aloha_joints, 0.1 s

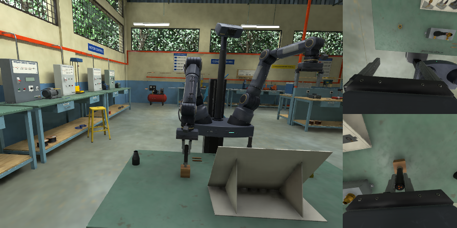R joints -11 48 -27 90 0 42 -4, 516 -258 136, 0 0 -100, -5 -100 0, 19. L joints 15 -6 -3 81 -20 98 -22, 313 421 500, 0 0 -100, 0 -100 0, 110. Torso joints 589. Base. Camera 1428 -295 515, -98 -5 -19, -6 100 3
[0.254, -0.111, -0.052, 1.418, -0.342, 1.717, -0.376, 1.00, -0.201, 0.835, -0.474, 1.579, -0.006, 0.741, -0.069, 0.18, 0.589, 0.000, 0.000, 0.000]

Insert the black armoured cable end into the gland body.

[0.254, -0.112, -0.052, 1.418, -0.342, 1.717, -0.376, 1.00, -0.202, 0.830, -0.475, 1.578, -0.007, 0.747, -0.069, 0.00, 0.589, 0.000, 0.000, -0.001]
